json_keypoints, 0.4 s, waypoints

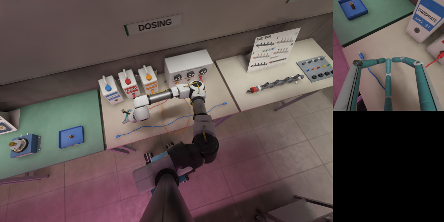R 437 122 107, 36 43 -82, 41 -87 -28, 19, tips 0 -16 200, 15 9 199, 12 -7 186. Base. Camera 34 -28 1079, 33 -14 -93, -39 -92 0
{"arm": {"points": [393.6, 70.0, 205.5, 429.5, 138.9, 111.9, 445.3, 105.3, 101.3], "thumb": [0.0, -15.9, 199.8], "index": [15.5, 8.7, 199.4], "middle": [11.5, -7.0, 185.5]}, "base": [0.0, 0.0, 0.000]}

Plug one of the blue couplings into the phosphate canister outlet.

{"arm": {"points": [352.2, 120.6, 164.5, 351.3, 198.4, 70.9, 381.9, 175.1, 59.9], "thumb": [0.0, -16.1, 199.8], "index": [15.7, 8.9, 199.5], "middle": [11.3, -6.5, 186.0]}, "base": [-0.1, 0.1, 0.000]}
